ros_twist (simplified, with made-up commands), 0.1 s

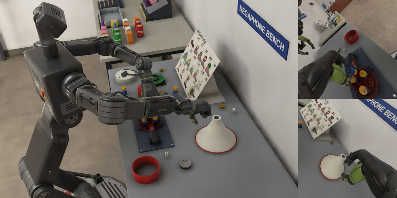R 450 -473 204, 21 4 -98, 96 16 21, 35, tips 15 22 124, 24 72 125, 6 71 125, -10 40 66, -21 39 60. L 360 -195 126, 0 -2 -100, 38 92 -2, 11, tips 16 -27 124, 16 -62 125, 7 -45 63, -11 -43 56, -22 -42 51. Base. Camera -288 -1356 1163, 40 70 -59, 84 -54 -8

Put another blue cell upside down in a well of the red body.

right_twist: {linear: {x: 0.000, y: 0.000, z: 0.000}, angular: {x: 0.00, y: 0.00, z: 0.00}}
right_gripper: {position: 0.035}
right_thumb: {thumb_x: 0.000, thumb_y: 0.000, thumb_z: 0.000}
right_index: {index_x: 0.000, index_y: 0.000, index_z: 0.000}
right_middle: {middle_x: 0.000, middle_y: 0.000, middle_z: 0.000}
right_ring: {ring_x: 0.000, ring_y: 0.000, ring_z: 0.000}
right_little: {little_x: 0.000, little_y: 0.000, little_z: 0.000}
left_twist: {linear: {x: 0.009, y: -0.003, z: -0.020}, angular: {x: 0.00, y: 0.00, z: 0.00}}
left_gripper: {position: 0.000}
left_thumb: {thumb_x: 0.000, thumb_y: 0.000, thumb_z: 0.000}
left_index: {index_x: 0.000, index_y: 0.000, index_z: 0.000}
left_middle: {middle_x: 0.000, middle_y: 0.000, middle_z: 0.000}
left_ring: {ring_x: 0.000, ring_y: 0.000, ring_z: 0.000}
left_little: {little_x: 0.000, little_y: 0.000, little_z: 0.000}
cmd_vel: {linear: {x: 0.000, y: 0.000}, angular: {z: 0.00}}
